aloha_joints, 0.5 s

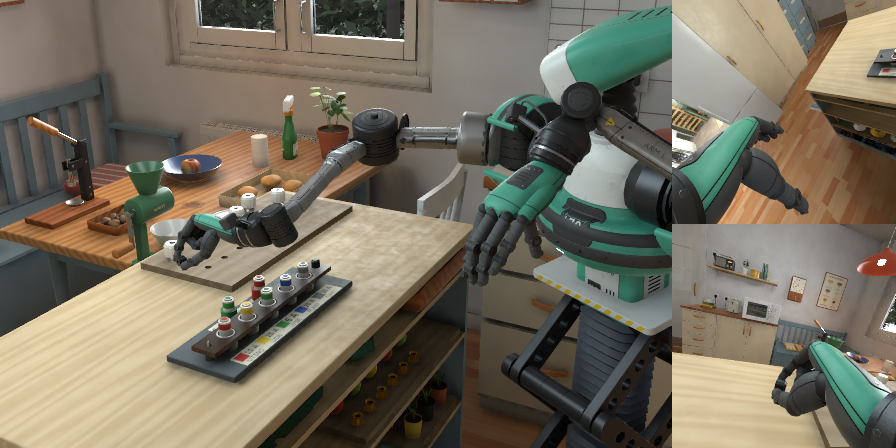R joints 98 51 -107 80 -160 81 -49, 674 -459 119, 56 -35 -75, 13 -86 49, 5, tips 16 31 124, 16 59 125, 7 44 67, -10 41 60, -22 40 54. L joints 109 58 -67 121 80 -98 60, 443 171 298, 0 0 -100, -100 0 0, 96, tips 15 12 123, 21 -106 124, 4 -106 125, -13 -107 122, -28 -104 102. Torso joints 259. Base. Camera 1123 884 747, -47 -80 -38, -86 52 -2
[1.896, 1.008, -1.172, 2.116, 1.394, -1.711, 1.051, 1.00, 0.015, 0.012, 0.123, 0.021, -0.106, 0.124, 0.004, -0.106, 0.125, -0.013, -0.107, 0.122, -0.028, -0.104, 0.102, 1.704, 0.892, -1.867, 1.398, -2.796, 1.410, -0.862, 0.06, 0.016, 0.031, 0.124, 0.016, 0.059, 0.125, 0.007, 0.044, 0.067, -0.010, 0.041, 0.060, -0.022, 0.040, 0.054, 0.259, 0.000, 0.000, 0.000]

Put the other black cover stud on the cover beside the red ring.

[1.895, 1.008, -1.173, 2.115, 1.393, -1.711, 1.051, 1.00, 0.015, 0.012, 0.123, 0.021, -0.106, 0.124, 0.004, -0.106, 0.125, -0.013, -0.107, 0.122, -0.028, -0.104, 0.102, 1.795, 0.857, -2.007, 1.454, -2.815, 1.366, -1.008, 0.00, 0.016, 0.036, 0.123, 0.017, 0.054, 0.123, 0.006, 0.044, 0.067, -0.011, 0.041, 0.059, -0.021, 0.040, 0.054, 0.259, 0.000, 0.000, 0.000]
